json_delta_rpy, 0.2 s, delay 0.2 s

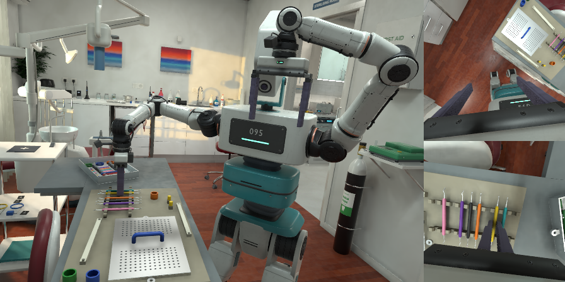R 314 -469 28, 1 0 -100, -70 -71 0, 13. L 287 103 400, 0 0 -100, 0 -100 0, 128. Base. Camera 1075 347 497, -85 -48 -21, -50 86 9

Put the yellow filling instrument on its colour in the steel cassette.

{"right": {"position": {"x": 0.0, "y": 0.1, "z": 7.6}, "grip": 0.00}}
